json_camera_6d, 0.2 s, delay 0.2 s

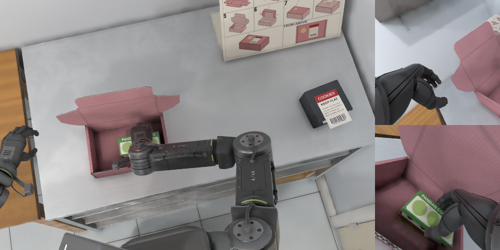R -148 53 1371, 0 30 96, -18 -94 29, 52, tips 12 5 105, 18 69 105, 3 70 105, -11 70 102, -23 67 92. L -413 47 1196, 22 -13 97, -2 99 14, 32, tips 12 -17 105, 18 -61 105, 3 -62 105, -10 -62 102, -23 -64 92. Base. Camera 1402, 0 -29 -96
{"right": {"position": [-0.148, 0.053, 1.371], "rotation": [-0.983, 0.175, -0.055, -0.183, -0.939, 0.290], "gripper": 0.052, "thumb": [0.012, 0.005, 0.105], "index": [0.018, 0.069, 0.105], "middle": [0.003, 0.070, 0.105], "ring": [-0.011, 0.070, 0.102], "little": [-0.023, 0.067, 0.092]}, "left": {"position": [-0.413, 0.047, 1.196], "rotation": [0.976, 0.050, -0.212, -0.021, 0.990, 0.139], "gripper": 0.032, "thumb": [0.012, -0.017, 0.105], "index": [0.018, -0.061, 0.105], "middle": [0.003, -0.062, 0.105], "ring": [-0.010, -0.062, 0.102], "little": [-0.023, -0.064, 0.092]}, "base": [0.000, 0.000, 0.000]}

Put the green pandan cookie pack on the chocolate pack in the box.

{"right": {"position": [-0.148, 0.059, 1.390], "rotation": [-0.983, 0.175, -0.055, -0.184, -0.939, 0.290], "gripper": 0.037, "thumb": [0.013, 0.018, 0.105], "index": [0.017, 0.063, 0.105], "middle": [0.003, 0.066, 0.105], "ring": [-0.011, 0.069, 0.102], "little": [-0.023, 0.067, 0.092]}, "left": {"position": [-0.413, 0.047, 1.196], "rotation": [0.976, 0.051, -0.212, -0.021, 0.990, 0.139], "gripper": 0.032, "thumb": [0.012, -0.017, 0.105], "index": [0.018, -0.061, 0.105], "middle": [0.003, -0.062, 0.105], "ring": [-0.010, -0.062, 0.102], "little": [-0.023, -0.064, 0.092]}, "base": [0.000, 0.000, 0.000]}
